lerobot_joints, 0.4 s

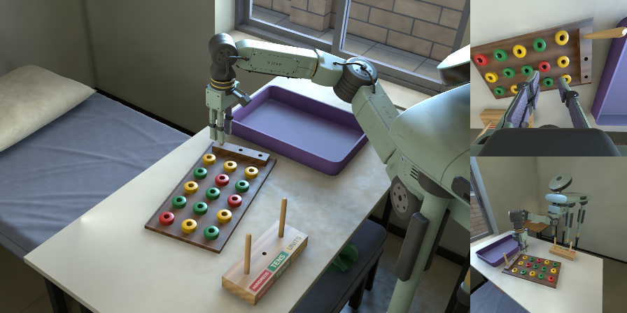R joints 17 107 -79 82 -73 103 -135, 720 246 175, -2 1 -100, 40 -92 -1, 34. Torso joints 578. Base. Camera -376 884 1065, 67 -42 -61, -51 -86 2
{"j1.pos": 16.9, "j2.pos": 107.1, "j3.pos": -78.7, "j4.pos": 81.5, "j5.pos": -73.3, "j6.pos": 103.2, "j7.pos": -134.9, "grip.pos": 28, "t1.pos": 578.1, "forward.pos": 0.0, "left.pos": 0.0, "turn_left.pos": 0.0}

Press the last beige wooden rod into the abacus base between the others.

{"j1.pos": 14.0, "j2.pos": 107.5, "j3.pos": -81.3, "j4.pos": 62.1, "j5.pos": -78.0, "j6.pos": 105.6, "j7.pos": -152.5, "grip.pos": 28, "t1.pos": 578.0, "forward.pos": 0.0, "left.pos": -0.1, "turn_left.pos": 0.0}
